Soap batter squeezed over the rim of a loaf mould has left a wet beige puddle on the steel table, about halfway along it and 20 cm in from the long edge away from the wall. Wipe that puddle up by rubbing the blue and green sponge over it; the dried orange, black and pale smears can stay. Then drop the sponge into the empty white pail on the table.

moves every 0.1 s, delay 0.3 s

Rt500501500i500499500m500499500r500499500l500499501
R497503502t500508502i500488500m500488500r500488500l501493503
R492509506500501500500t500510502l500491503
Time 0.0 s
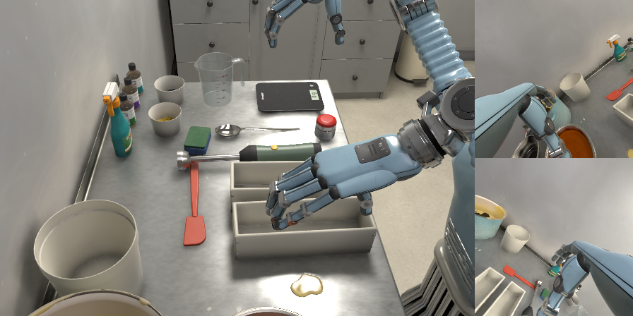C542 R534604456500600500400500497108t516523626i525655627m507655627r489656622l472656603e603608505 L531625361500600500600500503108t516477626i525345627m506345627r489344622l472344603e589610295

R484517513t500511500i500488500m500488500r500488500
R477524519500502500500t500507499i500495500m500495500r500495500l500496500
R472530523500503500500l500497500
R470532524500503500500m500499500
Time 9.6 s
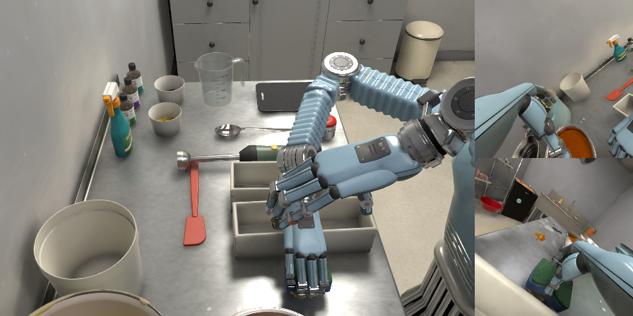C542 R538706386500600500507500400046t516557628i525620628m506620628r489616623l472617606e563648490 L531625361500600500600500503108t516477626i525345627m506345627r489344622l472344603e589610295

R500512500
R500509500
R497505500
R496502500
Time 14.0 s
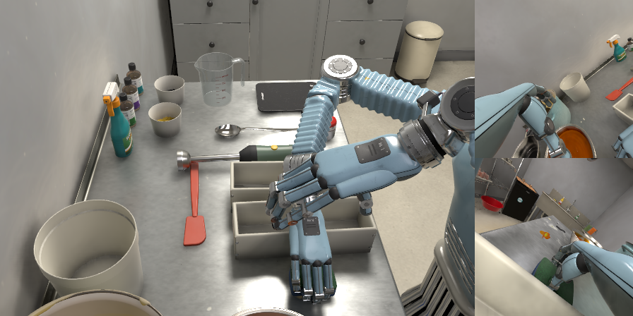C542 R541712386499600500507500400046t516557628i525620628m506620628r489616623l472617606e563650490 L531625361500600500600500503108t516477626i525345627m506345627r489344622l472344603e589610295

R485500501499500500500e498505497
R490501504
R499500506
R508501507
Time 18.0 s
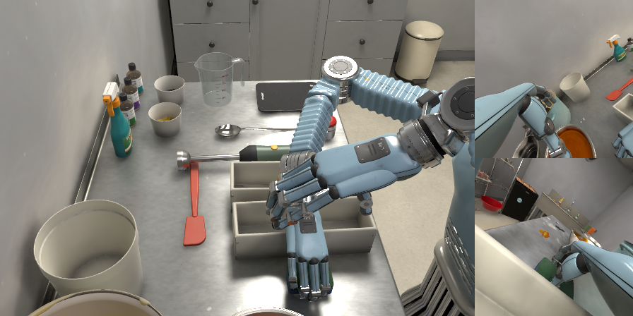C542 R542712387499600500507500400046t516557628i525620628m506620628r489616623l472617606e564650492 L531625361500600500600500503108t516477626i525345627m506345627r489344622l472344603e589610295

R478500491
R471500495
R474501503i500497500
R482501508
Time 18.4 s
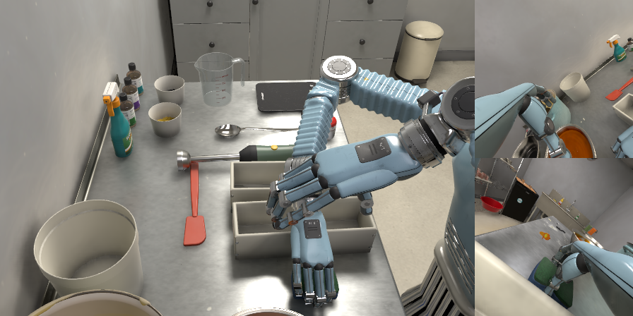C542 R539712383500600500507500400046t516557628i525620628m506620628r489616623l472617606e561651488 L531625361500600500600500503108t516477626i525345627m506345627r489344622l472344603e589610295

R496500510
R511501509
R524501507e509491512
R531501504
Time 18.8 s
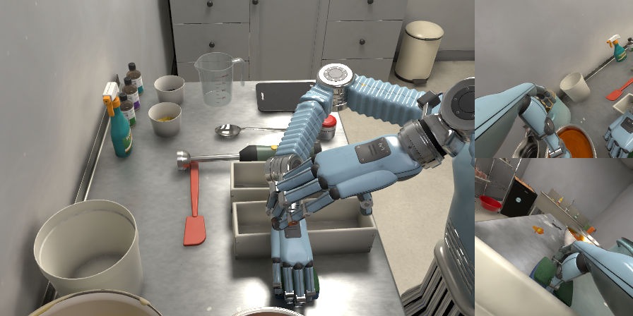C542 R532712386500600500507500400046t516557628i525620628m506620628r489616623l472617606e561654487 L531625361500600500600500503108t516477626i525345627m506345627r489344622l472344603e589610295

R529501499
R520501495
R504501490t500503500
R490501488
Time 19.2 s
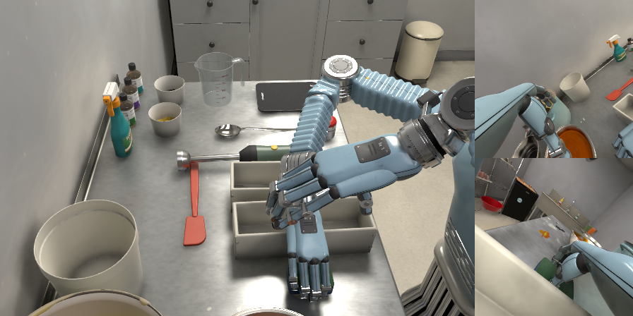C542 R543712387499600500507500400046t516557628i525619628m506620628r489616623l472617606e564650492 L531625361500600500600500503108t516477626i525345627m506345627r489344622l472344603e589610295

R476501490
R468501496
R471500504
R479500509e499503499
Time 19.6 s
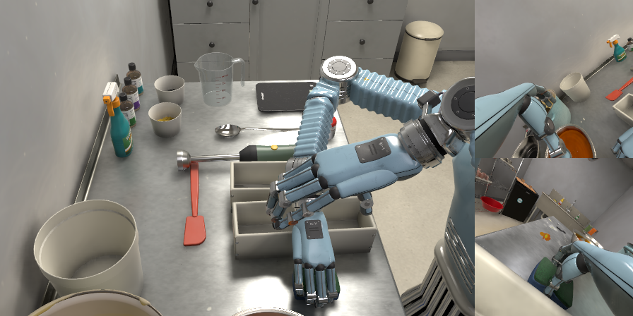C542 R540712383500600500507500400046t516557628i525619628m506620628r489616623l472617606e561651488 L531625361500600500600500503108t516477626i525345627m506345627r489344622l472344603e589610295

R495501510
R511501509
R525501507
R533501504
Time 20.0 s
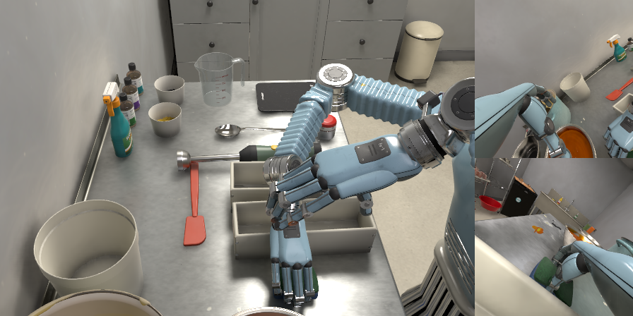C542 R532712385500600500507500400046t516557628i525619628m506620628r489616623l472617606e560653487 L531625361500600500600500503108t516477626i525345627m506345627r489344622l472344603e589610295

R530500500
R521500495
R505501490
R489501486e489501485
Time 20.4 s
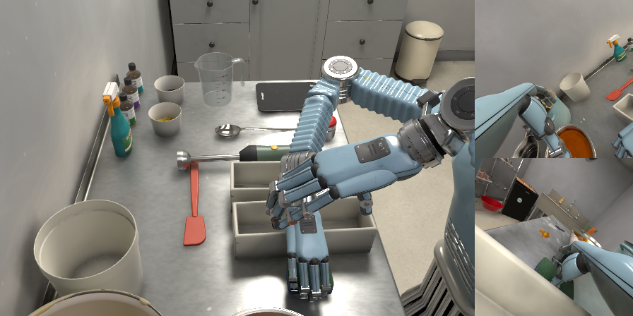C542 R543712387499600500507500400046t516557628i525619628m506620628r489616623l472617606e564650492 L531625361500600500600500503108t516477626i525345627m506345627r489344622l472344603e589610295

R476500489
R468500496i500498499
R471501505
R479499510t500504500
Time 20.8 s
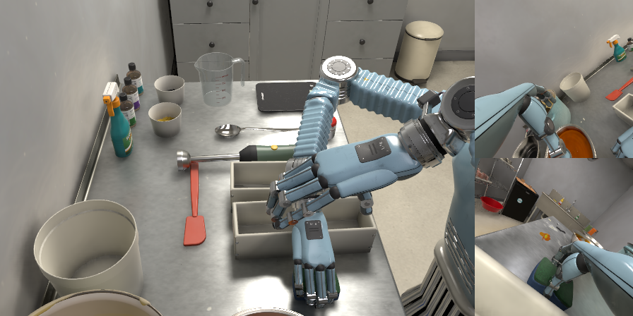C542 R540712383500600500507500400046t516557628i525619628m506620628r489616623l472617606e561651487 L531625361500600500600500503108t516477626i525345627m506345627r489344622l472344603e589610295

R488491508
R494482503
R492468500500503500500e501480501
R487458499500507500500e500472498
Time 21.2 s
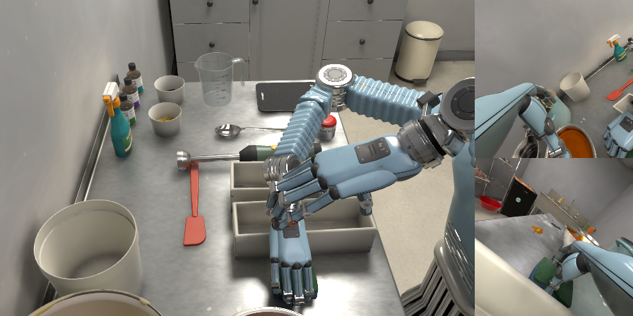C542 R530710385500600500507500400046t516557628i525619627m506620628r489616623l472617606e560654486 L531625361500600500600500503108t516477626i525345627m506345627r489344622l472344603e589610295

R480454498500512500500
R475455498500515500500
R473456499500515500500
R475459499500514500500
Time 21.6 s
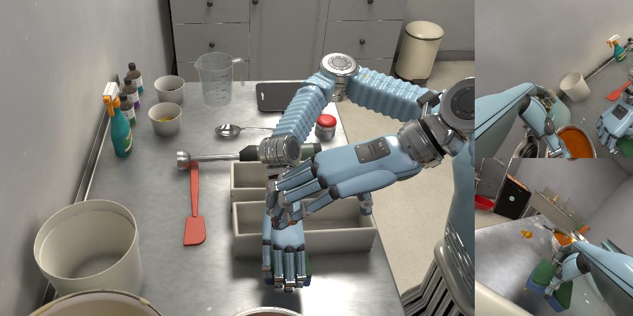C542 R524694385500600500497500400046t516557628i525619627m506620628r489616623l472617606e560643486 L531625361500600500600500503108t516477626i525345627m506345627r489344622l472344603e589610295

R481469499500512501500e502478494
R487479499500508501500e502484496
R493489499e501491497
R499497500500501500500e501497500
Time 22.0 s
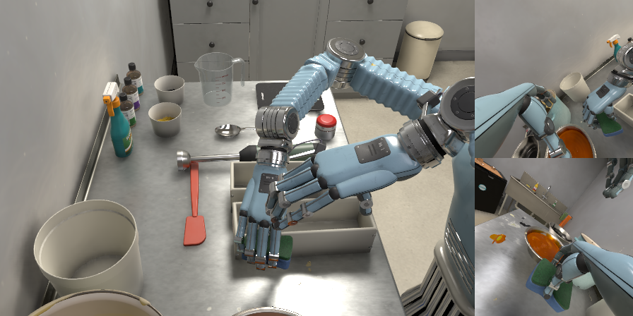C542 R514677384500600500476500403046t516557628i525619627m506620628r489616623l472617606e561633483 L531625361500600500600500503108t516477626i525345627m506345627r489344622l472344603e589610295

hold
R501499500
hold
hold
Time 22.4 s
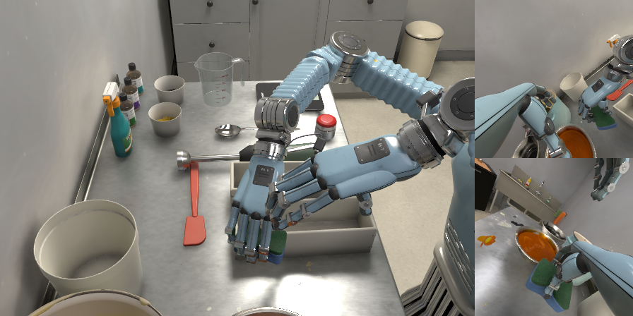C542 R512674384500600500472500404046t516557628i525619627m506620628r489616623l472617606e561630483 L531625361500600500600500503108t516477626i525345627m506345627r489344622l472344603e589610295

hold
hold
hold
hold
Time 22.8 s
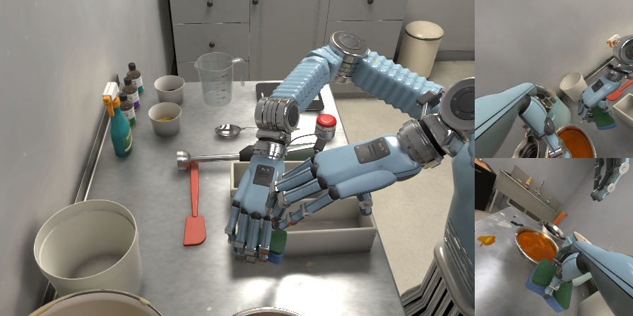C542 R512674384500600500472500404046t516557628i525619627m506620628r489616623l472617606e561631483 L531625361500600500600500503108t516477626i525345627m506345627r489344622l472344603e589610295

hold
hold
hold
hold
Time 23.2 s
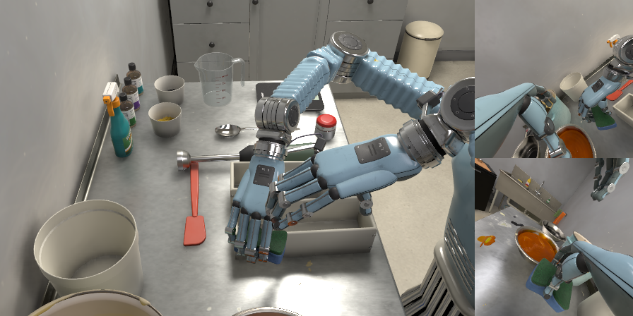C542 R512674384500600500472500404046t516557628i525619627m506620628r489616623l472617606e561631483 L531625361500600500600500503108t516477626i525345627m506345627r489344622l472344603e589610295

hold
hold
hold
hold
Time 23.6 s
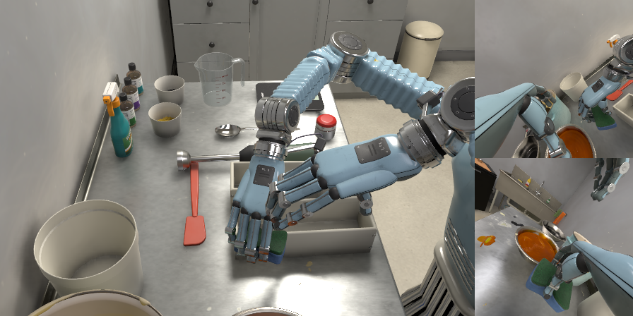C542 R512674384500600500472500404046t516557628i525619627m506620628r489616623l472617606e561631483 L531625361500600500600500503108t516477626i525345627m506345627r489344622l472344603e589610295

hold
hold
hold
hold
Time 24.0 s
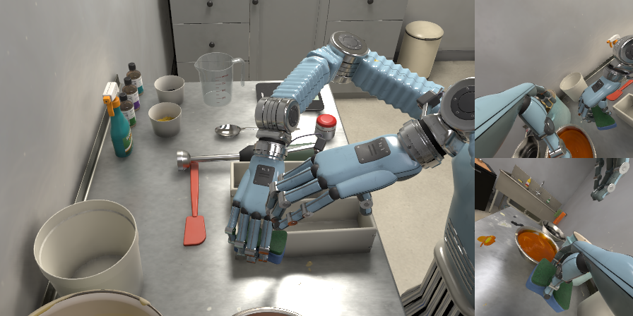C542 R512674384500600500472500404046t516557628i525619627m506620628r489616623l472617606e561631483 L531625361500600500600500503108t516477626i525345627m506345627r489344622l472344603e589610295

hold
hold
hold
hold
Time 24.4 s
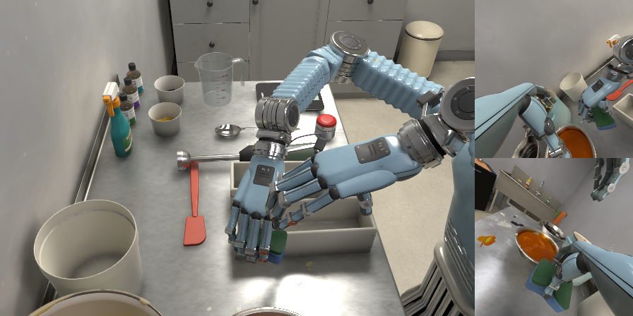C542 R512674384500600500472500404046t516557628i525619627m506620628r489616623l472617606e561631483 L531625361500600500600500503108t516477626i525345627m506345627r489344622l472344603e589610295

hold
hold
hold
hold
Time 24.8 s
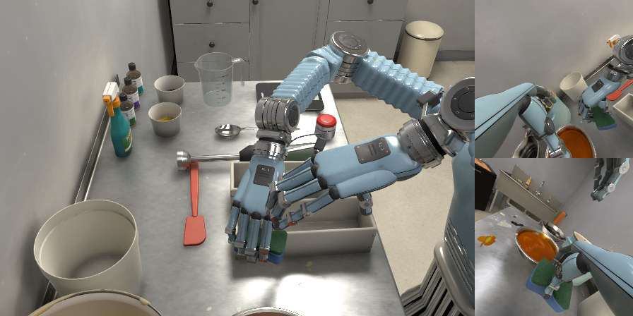C542 R512674384500600500472500404046t516557628i525619627m506620628r489616623l472617606e561631483 L531625361500600500600500503108t516477626i525345627m506345627r489344622l472344603e589610295

hold
hold
hold
hold
